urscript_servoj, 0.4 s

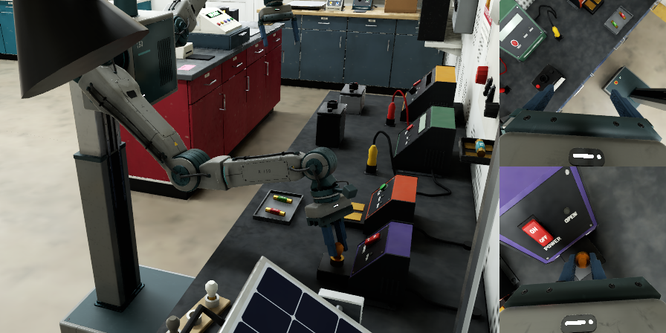R joints 49 8 57 -5 -87 -153, 807 -371 933, 31 -22 -93, -54 -84 2, 26. L joints 13 113 124 -58 63 -24, 442 388 1263, 32 -30 -90, -79 -61 -8, 110. Torso joints 795. Camera 940 -1378 1611, -30 86 -42, 94 33 0
servoj([0.8571, 0.1405, 0.9998, -0.0947, -1.5195, -2.6785]) # right
rq_move(195) # right
servoj([0.2228, 1.9638, 2.1619, -1.0198, 1.1064, -0.4185]) # left
rq_move(0) # left
set_torso([0.795])

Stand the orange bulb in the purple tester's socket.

servoj([0.8541, 0.1423, 1.0044, -0.0905, -1.5143, -2.6772]) # right
rq_move(158) # right
